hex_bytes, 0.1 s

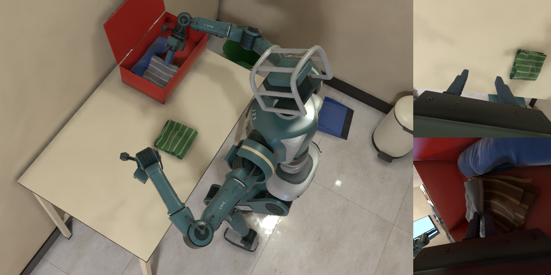R -61 1682 1269, -35 70 -62, 33 71 61, 11. L -109 1593 691, -3 98 18, 49 -14 86, 61. Base. Camera 1758, 6 88 47, 100 -7 0

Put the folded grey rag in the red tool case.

8018467F6800800800F38800800800800800800731800800800
